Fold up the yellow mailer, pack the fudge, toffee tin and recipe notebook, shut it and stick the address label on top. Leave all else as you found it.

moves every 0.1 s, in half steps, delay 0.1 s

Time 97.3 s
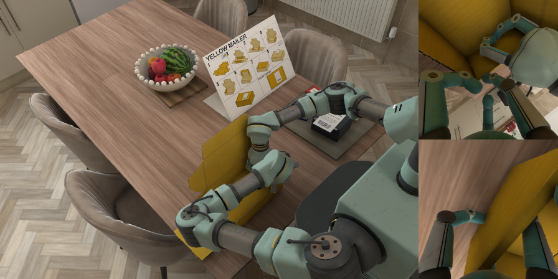C549 R523781448505599489426496433006t500487631i507509629m495507633e588708469 L535759435511585552430470565012t500495644i516490608m484490608e472713364

Lt500519510
Lt500518509
Li504499505
hold
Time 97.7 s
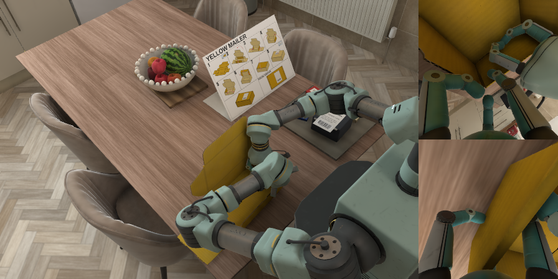C549 R523780448505599489426496433006t500487631i508508629m495507633e588708469 L534763433510587548430473566012t500508652i513492603m484490608e472713364

L503512506t500506502i505499507
L500502502t500504501i505499508
L498490500i506499509
L496476499t500502500
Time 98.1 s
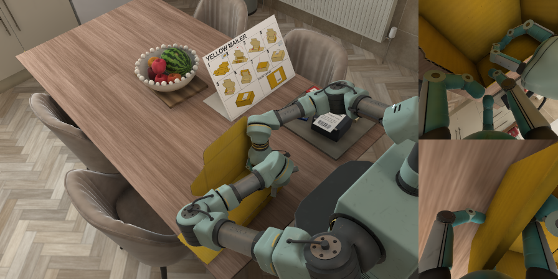C549 R523780448505599489426496433006t500487631i508508629m495507633e588708469 L534763433510588547430473566013t500509652i513492603m484490608e472713364

L495464497t500501500i506499507
L499452496t500498499i504498503
L501452496t500497498i501499499
L502468498t500494497i498500497
